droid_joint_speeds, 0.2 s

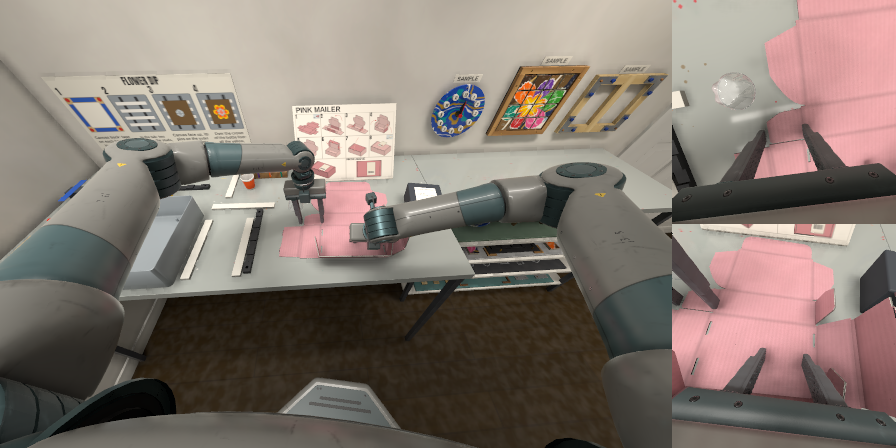R joints 84 22 -111 116 -137 75 -80, 604 -42 819, 51 5 -86, 10 -100 0, 66. L joints 84 29 -101 82 -92 73 -119, 679 161 814, 1 -5 -100, 12 -99 5, 67. Torso joints 692. Base. Camera 132 9 1415, 66 7 -75, 11 -99 0

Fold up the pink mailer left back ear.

[0.00, 0.00, 0.00, 0.00, 0.00, 0.00, 0.00, 0.48, 0.01, -0.04, 0.01, -0.03, 0.01, 0.02, 0.01, 0.48, -0.001, 0.000, 0.000, 0.00]
